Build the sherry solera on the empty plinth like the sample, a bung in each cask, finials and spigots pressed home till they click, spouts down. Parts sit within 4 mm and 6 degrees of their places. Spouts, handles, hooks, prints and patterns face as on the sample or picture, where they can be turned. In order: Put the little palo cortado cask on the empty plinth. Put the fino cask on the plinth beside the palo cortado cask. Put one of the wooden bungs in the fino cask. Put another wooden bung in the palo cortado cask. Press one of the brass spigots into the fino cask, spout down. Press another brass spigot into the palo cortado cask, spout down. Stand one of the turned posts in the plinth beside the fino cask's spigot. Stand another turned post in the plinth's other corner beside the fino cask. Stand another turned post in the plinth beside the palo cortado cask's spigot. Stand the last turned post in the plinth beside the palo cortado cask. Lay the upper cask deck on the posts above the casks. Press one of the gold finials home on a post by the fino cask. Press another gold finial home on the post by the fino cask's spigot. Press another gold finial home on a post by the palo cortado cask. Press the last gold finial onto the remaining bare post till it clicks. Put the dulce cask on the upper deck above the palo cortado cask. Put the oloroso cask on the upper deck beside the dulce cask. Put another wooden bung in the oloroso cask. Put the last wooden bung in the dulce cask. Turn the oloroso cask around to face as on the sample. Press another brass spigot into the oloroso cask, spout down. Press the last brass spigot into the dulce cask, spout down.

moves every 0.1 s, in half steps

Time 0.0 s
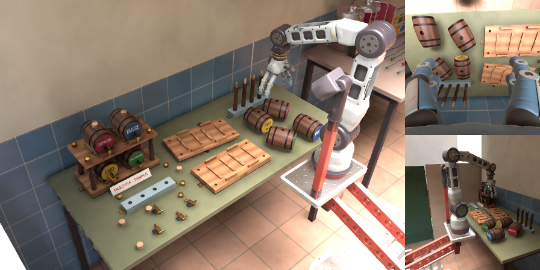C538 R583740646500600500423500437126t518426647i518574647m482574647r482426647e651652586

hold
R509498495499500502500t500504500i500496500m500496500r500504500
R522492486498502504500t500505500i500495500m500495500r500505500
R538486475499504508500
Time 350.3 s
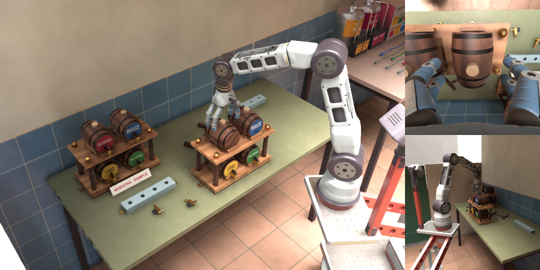C538 R524748597501600500424501435109t519437647i518562647m482562647r482437647e607658562

hold
hold
hold
R500510500
R502522501
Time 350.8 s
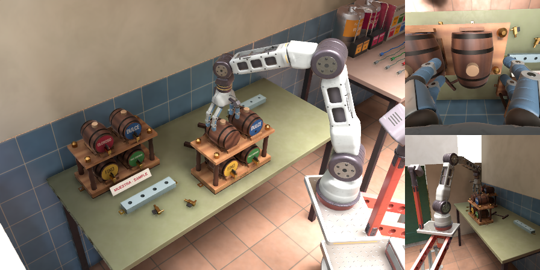C538 R524748597501600500423501436109t519437647i518562647m482562647r482437647e607658562

R502534501
R502542501
R500548500
R500548500
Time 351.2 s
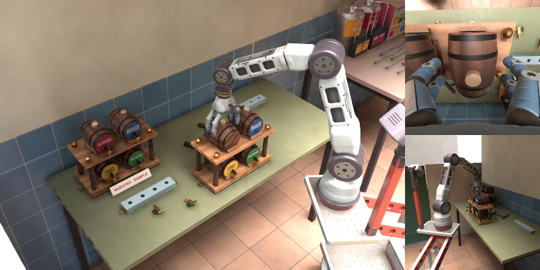C538 R524756597501600500423501436109t519437647i518562647m482562647r482437647e604659563

R500540500
R500532500
R501522498
R500514500
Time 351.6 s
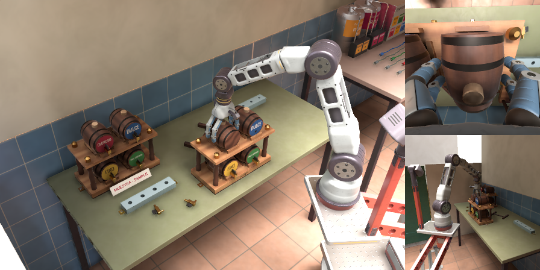C538 R524763597501600500423501436109t519437647i518562647m482562647r482437647e602660564

R500506500
hold
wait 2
Rt500504500i500498500m500498500r500503500
Rt500507500i500494500m500494500r500507500
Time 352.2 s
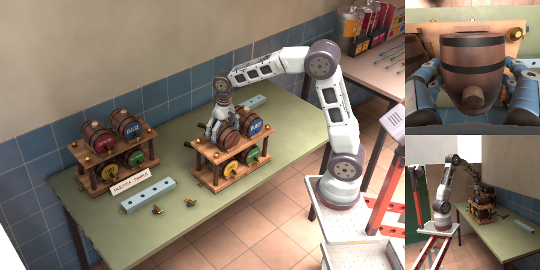C538 R524764597501600500423501436108t519438647i518562647m482562647r482438647e602660564

Rt500510500i500491500m500491500r500510500
Rt500508500i500496500m500496500r500505500
Rt500498500i500500499m500500499r500501500
Rt500508501i500482501m500482501r500518501
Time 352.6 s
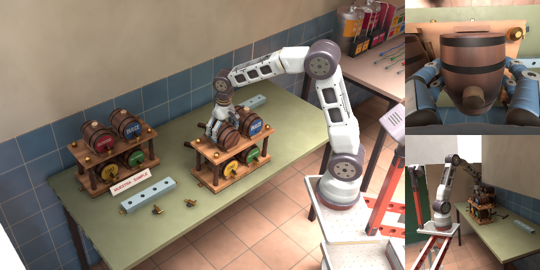C538 R524764597501600500423501436099t519444647i518559647m482559646r482443646e602660564

Rt500521500i500462498m500462498r500536498
Rt500532498i500451493m500451493r500549492
Ri500453493r500549492
Rm500453493
hold
Rt500530498i500454494m500454494r500548493
Rt500529498i500456494m500456494r500547493
R500496500t500527499i500458495m500458495r500545494
